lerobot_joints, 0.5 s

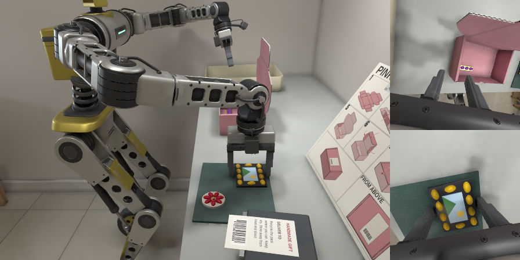R joints 77 53 -91 77 85 -77 -64, 502 -350 800, 0 0 -100, 100 -2 0, 83. L joints 90 53 -84 104 94 -75 50, 480 171 959, 19 -31 -93, -4 -95 31, 40. Torso joints 366. Base. Camera 424 -977 1230, -8 89 -44, 100 6 -6
{"right_j1.pos": 76.9, "right_j2.pos": 53.2, "right_j3.pos": -91.1, "right_j4.pos": 77.4, "right_j5.pos": 84.5, "right_j6.pos": -77.0, "right_j7.pos": -64.0, "right_grip.pos": 75, "left_j1.pos": 89.8, "left_j2.pos": 52.8, "left_j3.pos": -83.5, "left_j4.pos": 104.2, "left_j5.pos": 94.0, "left_j6.pos": -74.9, "left_j7.pos": 50.5, "left_grip.pos": 37, "t1.pos": 366.2, "forward.pos": 0.0, "left.pos": 0.0, "turn_left.pos": 0.0}

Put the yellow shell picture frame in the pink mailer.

{"right_j1.pos": 79.8, "right_j2.pos": 54.4, "right_j3.pos": -89.6, "right_j4.pos": 79.7, "right_j5.pos": 85.3, "right_j6.pos": -81.2, "right_j7.pos": -62.2, "right_grip.pos": 63, "left_j1.pos": 89.8, "left_j2.pos": 52.8, "left_j3.pos": -83.5, "left_j4.pos": 104.2, "left_j5.pos": 94.0, "left_j6.pos": -74.9, "left_j7.pos": 50.5, "left_grip.pos": 37, "t1.pos": 366.3, "forward.pos": -0.2, "left.pos": 0.0, "turn_left.pos": 0.0}
